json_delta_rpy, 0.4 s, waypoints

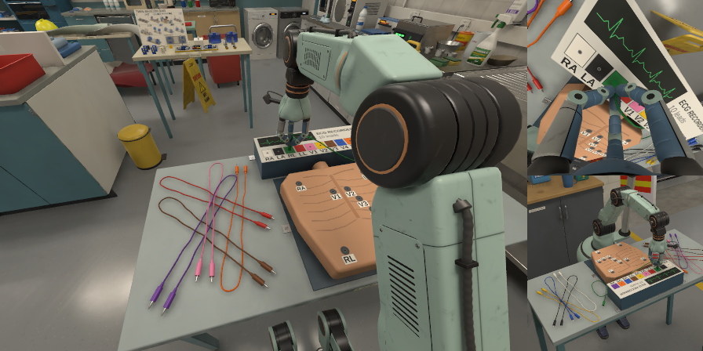R 558 -5 117, 0 0 -100, 26 -96 0, 2, tips 0 -9 146, 9 4 146, -8 4 146. Base. Head -13 46. Camera 78 193 484, 68 -16 -72, -22 -97 0

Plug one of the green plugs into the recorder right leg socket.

{"arm": {"position": {"x": -0.3, "y": -0.7, "z": 1.6}, "rotation": {"roll": 0.0, "pitch": 0.6, "yaw": 0.0}, "grip": 0.00, "thumb": {"thumb_x": 0.0, "thumb_y": 4.7, "thumb_z": -1.4}, "index": {"index_x": -7.2, "index_y": -3.0, "index_z": -2.9}, "middle": {"middle_x": 6.5, "middle_y": -3.2, "middle_z": -3.2}}, "base": {"forward": -0.1, "left": -0.1, "turn_left": 0.0}, "head": {"pan": 0.1, "tilt": 0.0}}
